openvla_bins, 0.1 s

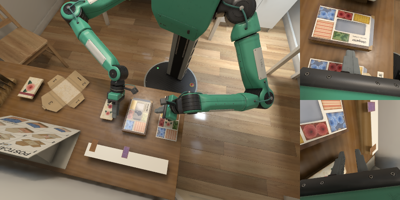R -175 72 732, -14 94 30, -13 29 -95, 25. L 38 56 740, -60 20 77, 20 -90 40, 0. Base. Camera 781, 0 -41 -91

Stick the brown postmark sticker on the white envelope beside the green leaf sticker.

114 139 123 122 126 128 58 128 128 128 128 128 128 0 128 128 128
